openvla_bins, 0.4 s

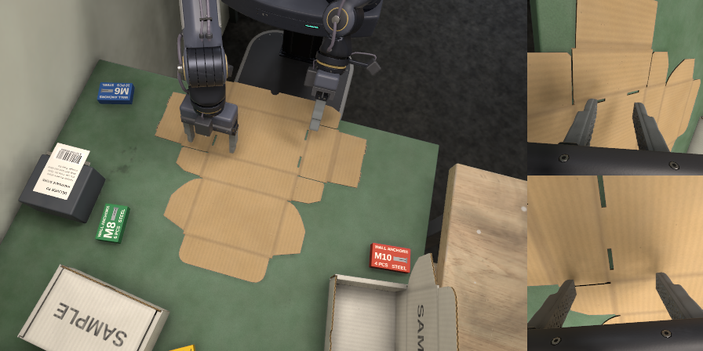R -119 -78 879, -6 52 85, 96 26 -9, 89. L 119 -124 873, -18 84 52, -21 48 -85, 40. Base. Camera 1629, 1 -35 -93

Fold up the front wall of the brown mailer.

169 130 130 154 135 126 255 113 65 151 112 123 131 92 128 128 128
